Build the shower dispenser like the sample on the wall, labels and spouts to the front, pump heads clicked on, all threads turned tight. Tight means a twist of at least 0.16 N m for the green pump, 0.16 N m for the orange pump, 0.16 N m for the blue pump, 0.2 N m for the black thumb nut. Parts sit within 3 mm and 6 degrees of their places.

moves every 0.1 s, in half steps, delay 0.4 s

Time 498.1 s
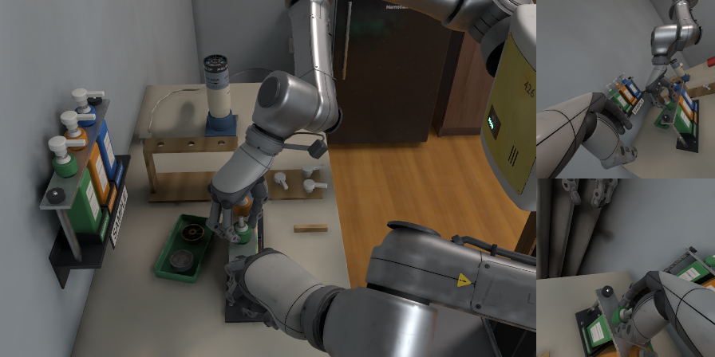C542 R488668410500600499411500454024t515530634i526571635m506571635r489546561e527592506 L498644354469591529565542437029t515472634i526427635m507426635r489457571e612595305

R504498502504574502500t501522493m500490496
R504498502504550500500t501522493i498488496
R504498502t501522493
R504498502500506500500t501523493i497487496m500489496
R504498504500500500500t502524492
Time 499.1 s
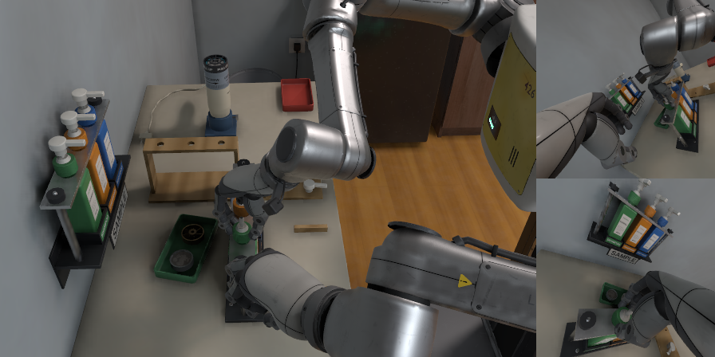C542 R489668409499600500415499552024t515530634i526570635m507571635r489546561e532593481 L498644354469591529565542437029t515472634i526427635m507426635r489457571e612595305

R502498502500450500500
R502498504498428500500t500500499i499501500m500501500e483492566
R500498504498410500500t500499500i500501500m500502500
R502498504498400500500t499496500i500505500m500505500r500500501
R502500504498396498500r500498505e483516592
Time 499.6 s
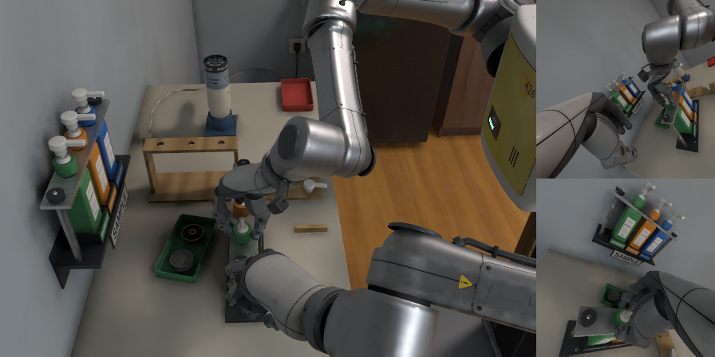C542 R488668409499600500408499539028t515527634i527572635m507572635r489546561e531591486 L498644353469591529565542437029t515472634i526427635m507426635r489457571e612595305

R502500504498396498500t500498500r500499506
R502498504498396500500r500499506
R502496502498402500500r500499505e497504542
R500496502498414500500r500499504e504488514
R498496502498422498500r500499503
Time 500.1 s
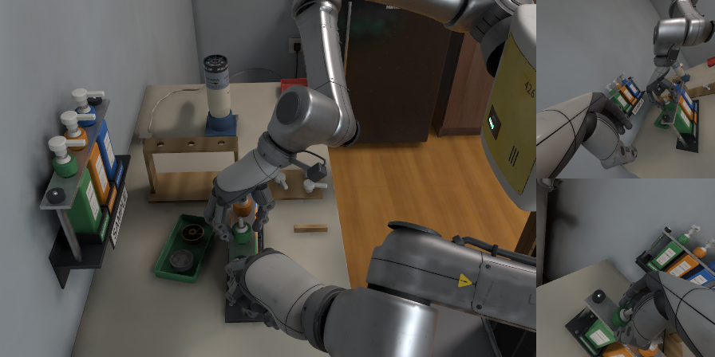C542 R488668410500600500409500458037t514524634i526577636m507577635r489545564e527592508 L498644354469591529565542437029t515472634i526427635m507426635r489457571e612595305

R500496500498424498500e482568510
R502496500498420500500e472620510
R500500506498414500500
R500498506500406498500
R504498502500398498500
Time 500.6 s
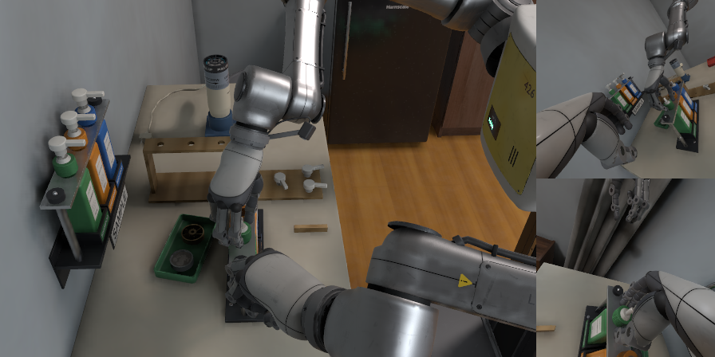C542 R488668410500600500466500406037t514524634i526578636m507577635r489543571e525596514 L498644353469591529565542437029t515472634i526427635m507426635r489457571e612595305

R504498498500394500500
R504500500502404500500
R504498502502428500500
R506498504502456500500
R504498508504480500500
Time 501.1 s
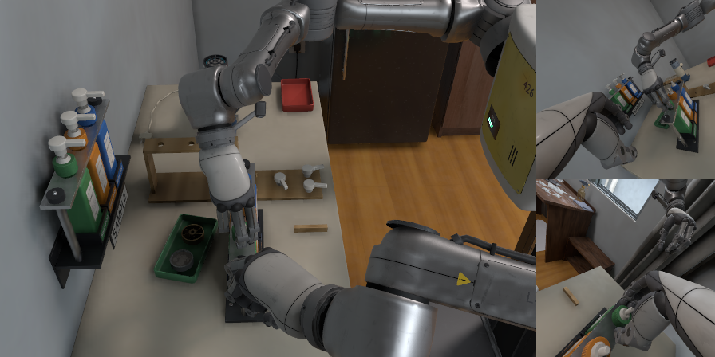C542 R488668410501600499546498411037t514524634i526578636m507577635r489543571e523618500 L497644354469591529566542437029t515472634i526427635m507426635r489457571e613595305

R504498506504494502500
hold
hold
R506498504500502500500t500501501i500497500m500497500
R506498504500506500500t501504501i500494500m500495500
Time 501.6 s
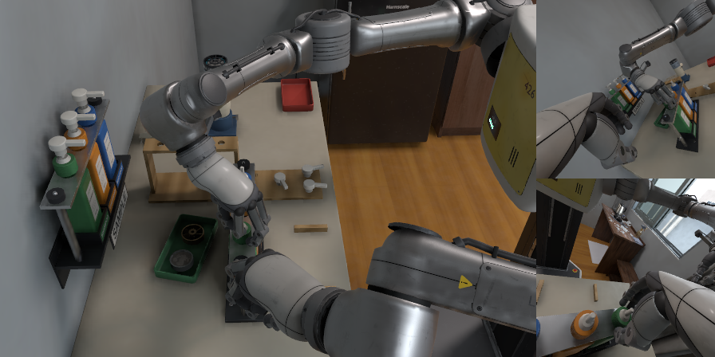C542 R488668410502600499580498441037t514524634i526578636m507577635r489543571e527619482 L498644354469591529565542437029t515472634i526427635m507426635r489457571e612595305

R504498504500510500500m500495500e498498508
R502496504500516500500t501505500i499494500m500495500e496494516
R504496504500532500500t500505499i499497499m500498499
R504498504500550500500t501517495i499492498m499493497r500501498
R504498506498574500500t503528490i498488496m499488495r500500497
